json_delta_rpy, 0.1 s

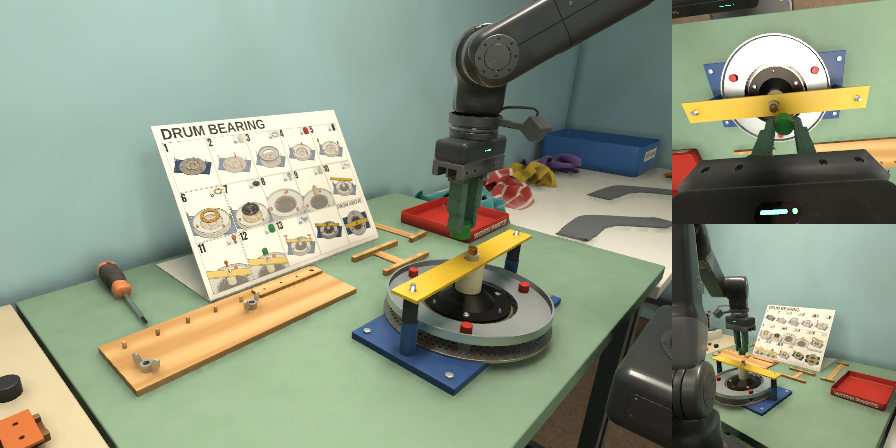R 390 165 1013, 0 0 -100, 2 100 0, 26. Base. Camera 76 754 1239, 65 -68 -34, -72 -70 2

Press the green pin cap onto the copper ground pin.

{"arm": {"position": {"x": -4.2, "y": -5.5, "z": -3.3}, "grip": 0.00}}
